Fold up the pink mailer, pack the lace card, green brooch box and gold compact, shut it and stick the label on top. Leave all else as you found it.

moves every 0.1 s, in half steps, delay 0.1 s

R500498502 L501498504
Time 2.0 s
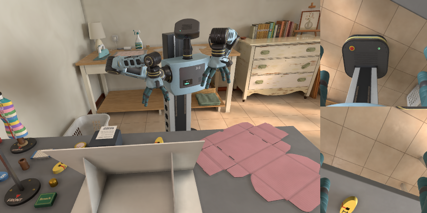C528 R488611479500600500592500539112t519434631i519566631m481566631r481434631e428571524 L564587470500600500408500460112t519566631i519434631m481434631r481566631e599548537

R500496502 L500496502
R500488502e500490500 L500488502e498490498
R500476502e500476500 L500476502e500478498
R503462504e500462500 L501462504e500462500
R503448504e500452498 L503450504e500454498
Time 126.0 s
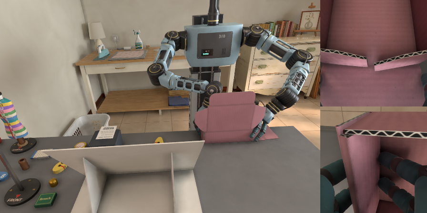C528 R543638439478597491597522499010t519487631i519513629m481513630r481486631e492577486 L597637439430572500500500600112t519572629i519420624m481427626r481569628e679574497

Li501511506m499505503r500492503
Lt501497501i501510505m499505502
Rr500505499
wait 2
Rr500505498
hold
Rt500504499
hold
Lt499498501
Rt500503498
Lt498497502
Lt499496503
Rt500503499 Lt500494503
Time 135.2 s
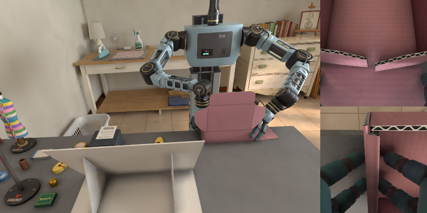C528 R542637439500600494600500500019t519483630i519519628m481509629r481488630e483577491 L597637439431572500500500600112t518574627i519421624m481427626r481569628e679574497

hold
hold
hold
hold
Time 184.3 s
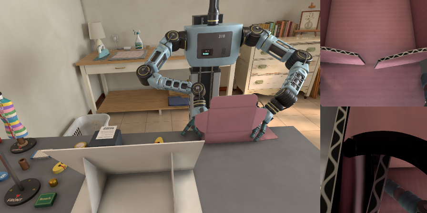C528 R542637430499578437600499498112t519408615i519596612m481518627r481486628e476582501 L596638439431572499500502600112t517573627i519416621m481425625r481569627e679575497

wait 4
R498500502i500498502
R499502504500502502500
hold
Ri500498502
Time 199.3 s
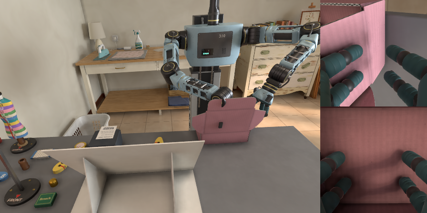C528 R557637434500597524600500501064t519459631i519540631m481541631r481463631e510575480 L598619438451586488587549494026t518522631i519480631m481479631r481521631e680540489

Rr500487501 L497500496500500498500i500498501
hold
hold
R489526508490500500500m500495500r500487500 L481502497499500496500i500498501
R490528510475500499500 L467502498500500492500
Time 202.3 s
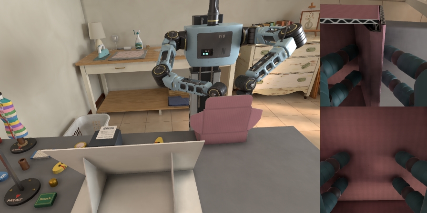C528 R556638435500600500600500501051t518465630i519532630m481532630r481458631e498579485 L588635438496599486600504501023t518515631i519476631m481477631r481515631e648539474

L502500500t500487494i500524491m500524491r500479490
Lt500479488i500538481m500536482r500468480
Lt500477487i500539479m500538479r500465477
Li500536480m500534480r500466477
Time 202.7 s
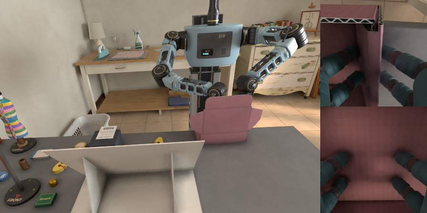C528 R556638435500600500600500501051t518465630i519533630m481532630r481458631e498579485 L588635438494599486600506501016t518512630i519480630m481481630r481512631e649540474

Lt500479489i500524487m500525486r500468478
hold
hold
Lt500484492i500518491m500520490r500474484
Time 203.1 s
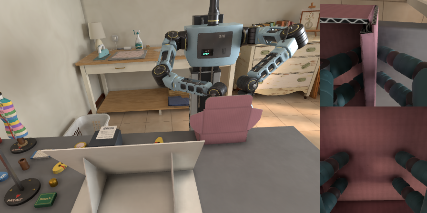C528 R556638435500600500600500501052t518464630i519533630m481532630r481458631e498579485 L589635438495599486600506501003t518508629i519489628m481489628r481508629e649540474

L494498499t500487494i500514494m500516493r500478488
L494504499t500489495i500511496m500513495r500481490
L494508499t500491496i500508497m500510496r500483492
L494512499i500507497m500509496r500485492
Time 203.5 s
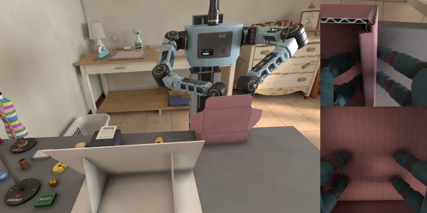C528 R556638435500600500600500501052t518464630i519533630m481532630r481458631e498579485 L589635438494599486600506501004t518509629i519488628m481488629r481508629e649540474

L494516499t500492497i500506498m500508497r500486493
Lt500493497i500505498m500507497
Lr500488494
Lt500494498i500508497m500509497r500489495
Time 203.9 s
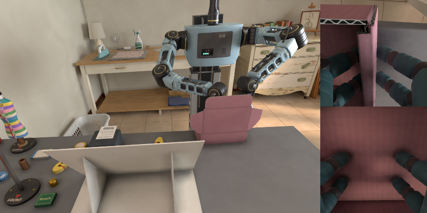C528 R556638435500600500600500501052t518464630i519533630m481532630r481458631e498579485 L589636438494599486600506501004t518508629i519488629m481488629r481508629e649540474

Li500508497m500508497
Li500507497
hold
Lr500490496
R493498507t500496501i500507501m500508501r500501501 Lt500490496i500513495m500514494r500484492
R485458517t500492501i500511501m500511501r500498501e470482502 Lt500489495i500515494m500516493r500482491
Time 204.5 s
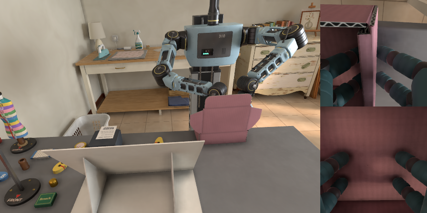C528 R556638435500600500600500501052t518464630i519533630m481532630r481458631e498579485 L589636438494599486600506501005t518509629i519488628m481488628r481508629e649540474

R480414522498500498500t500489501i500513501m500514501r500494501 Lr500481491
R479374520494500499500t500491500i500511500m500511500r500493500 L496512503500500500500i500515493
R486360513488500500500
R494356503482500499500
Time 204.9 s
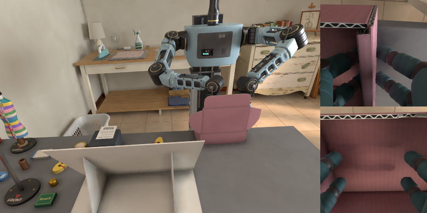C528 R554629437500600499600500501074t518454632i519545631m481545631r481455632e493575485 L588636438494599486600506501004t518508629i519488628m481488628r481508629e649540474

R499356494480500500500
R502356487478500500500
R505358481482500501500e501428475
R505360475486500501500e509412472
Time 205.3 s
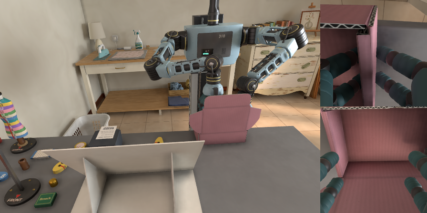C528 R553603436501599486600499501080t518452631i519548631m481548631r481452631e489565482 L588636438494599486600506501004t518508629i519488628m481488628r481508629e649540474

R508362466488500500500e513398473
R506368456490500500500e524398475
R505390440490500500500e525406481
R502422422488500500500e532426486 Le496508499
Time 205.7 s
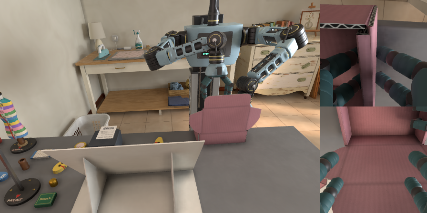C528 R554581430500598480600500501080t518452631i519548631m481548631r481452631e492549478 L588636438494599486600506501004t518508629i519488628m481488628r481508629e649540474

R499474421486500501500
R499532439482500499500
R499576462473500499500
R497604486464500501500
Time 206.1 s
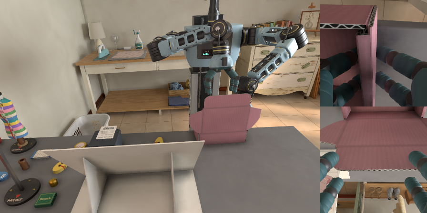C528 R555578419500596473600500501080t518452631i519548631m481548631r481452631e494546477 L588636438494599486600506501004t518508629i519488628m481488628r481508629e649540474

R498602500453500501500
R500584508443500500500
R500560510439500499500
R500542508435500500500
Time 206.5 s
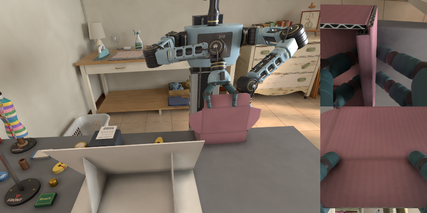C528 R555591417500588452600501500081t518452631i519549631m481549631r481452631e488553480 L588636438494599486600506501004t518508629i519488628m481488628r481508629e649540474

R500532502435500500500
R502524498433500498500
R502520498433500498500i500498501
R499516496431500501500
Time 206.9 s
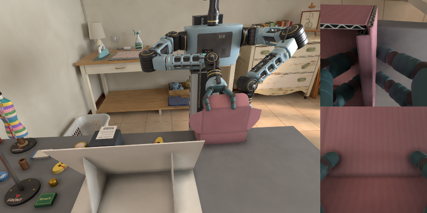C528 R555595418500563422600500501082t518452631i519550630m481549631r481451631e482561485 L588636438494599486600506501004t518508629i519488628m481488628r481508629e649540474

R500516492431500501500
R500516488431502501500i500498501
R499520486431502501500i500497501
R499522486431502501500r500499499
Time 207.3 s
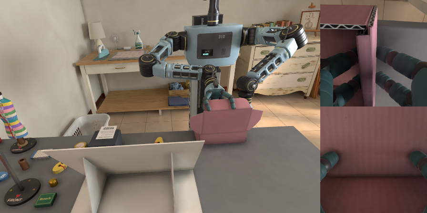C528 R555596416501530405600500501082t518451631i519550631m481548631r481452631e481568487 L588636438494599486600506501004t518508629i519488628m481488628r481508629e649540474

R500520490443502500500t501500500
R501516494462502501500
Ri500497501
Rr500499500
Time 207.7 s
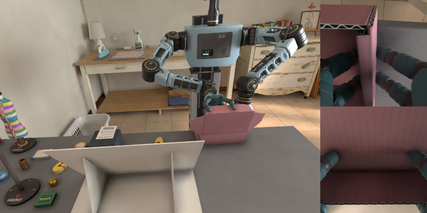C528 R555597415501504400600499501081t519451631i519549631m481548631r481452631e484573488 L588636438494599486600506501004t518508629i519488628m481488628r481508629e649540474

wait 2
Rt499500500
Rm500501500
R495504497504502501500t499504500i500495500m500497500r500504500
R495498493527502501500t500507500i500490500m500490500r500511500 L498508502
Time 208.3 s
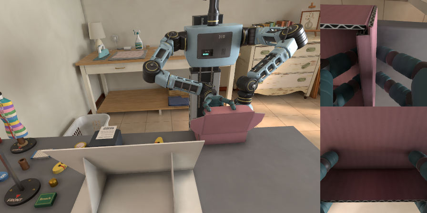C528 R555598415502500400600499502081t519451631i519548631m481548631r481451631e484574488 L588636438494599486600506501004t518508629i519488628m481488628r481508629e649540474

R494490489553500502500t500513500i500480500m500479500r500522500e482456493 L498502502
R494482489574500502500t500519499i500471497m500470497r500530497e481438487
R497476494584498501500t500497500i500503500m500503500r500497500e487432484
R498468511582498501500t500492500i500513500m500513500r500487500e493432483
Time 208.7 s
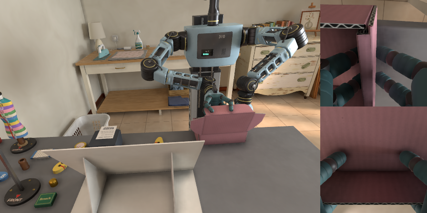C528 R554597413501527404600500501046t518467631i519529631m481528631r481472630e481566487 L588636438494599486600506501004t518508629i519488628m481488629r481508629e649540474

R500458531575498500500i500521500m500522500r500478500e497436484
R497444560561498501500i500517498m500512499r500484499e492442491
R486436580549498501500i500511499m500503500r500495500 L496502503
R460450589543500500500i500507499r500501500 L489502498
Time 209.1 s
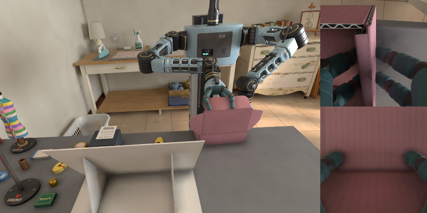C528 R554592417502559419600500502073t518456631i519546631m481546631r481453631e480559485 L588636438494599486600506501004t518507629i519487629m481488629r481508629e649540474

R431476586539500501500i500497500m500498500r500504500 L479502494500502500500
R403504577539500501500i500494501 L467504488
R385522570541500501500i500493501r500502500 L458504483500504500500
R376532566541500501500 L454504480
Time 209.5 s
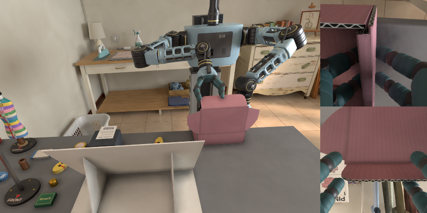C528 R543588432502576436600499503075t518456631i519548631m481545631r481454631e468553494 L585636436494599486600506501004t518508629i519487629m481487629r481507629e645541473

R372536565541502501500m500499500 L449504479500504502500m500518492
R370536567539508501500 L447504479
R370534569536516499500 L447504477
R375532572534528496500m500498501 L447504479500502500500
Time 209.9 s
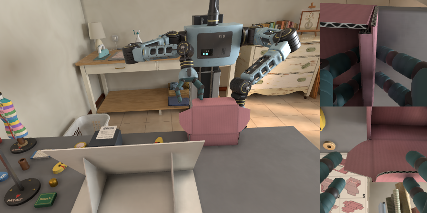C528 R525593441502587451600499502073t518456631i519545631m481546631r481455631e458552506 L578636433493599486600506499004t518508629i519488628m481487629r481507629e640544473

R376528576529538494500m500497501 L451504479
R379524580527552493500m500499500 L456504484500502500500
R387520580523558492500 L465504486500502500500e458514504
R420512560515546495500 L476504492
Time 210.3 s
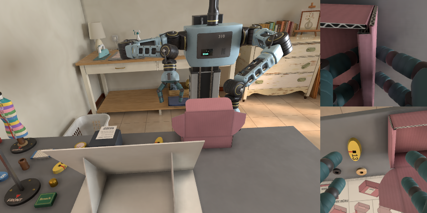C528 R504598452497594466599497483072t518456631i519545631m481544631r481455631e451549524 L570636429494599486600506498004t518508629i519488629m481487629r481507629e633547472

R456506535510528498500
hold
hold
hold
